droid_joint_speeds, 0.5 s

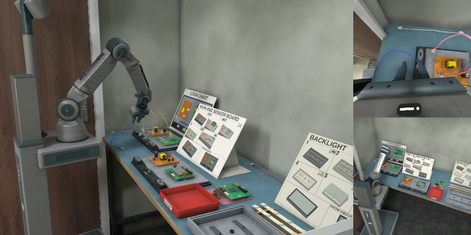R joints 27 36 35 120 34 33 60, 492 141 941, 0 61 -80, 100 4 2, 30. Torso joints 548. Base. Camera -391 -1655 1431, 54 81 -23, 83 -55 0

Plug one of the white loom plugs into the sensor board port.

[-0.58, 0.22, 0.07, -0.46, -0.57, 0.59, 0.03, 0.73, 0.000, 0.000, 0.000, 0.000]
